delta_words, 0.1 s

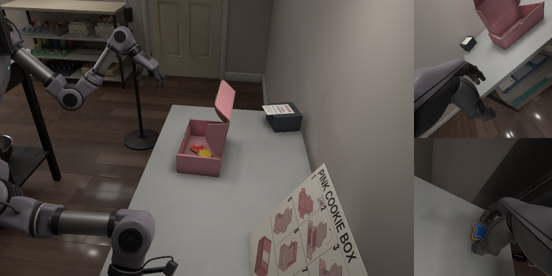R -150 692 300, 0 100 0, -35 0 -94, 55, tips 15 11 125, 24 81 125, 5 81 125, -11 40 66, -27 38 59. L -234 581 1263, 0 100 0, -97 0 22, 70, tips 15 -4 124, 24 -89 125, 5 -89 125, -11 -40 66, -27 -38 59. Base. Camera 1506, 1 56 83, 100 -2 0

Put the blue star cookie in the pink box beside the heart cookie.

R right 0 close 22t500506500i500496500m500496500r500500500l500499501 L right 0 close 1t500500500i500500500r500500500l500500500 B500500500
